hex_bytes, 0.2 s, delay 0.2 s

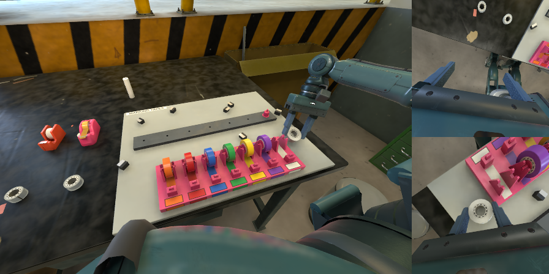R 296 363 386, -20 91 -37, -98 -17 11, 51. L -409 106 35, 0 100 0, 93 0 37, 110. Base. Head -22 45. Camera 418, 0 70 71, 100 0 0

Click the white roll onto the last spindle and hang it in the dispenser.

6C1833751A107BC4A7A16800800800800800800000800800800800800
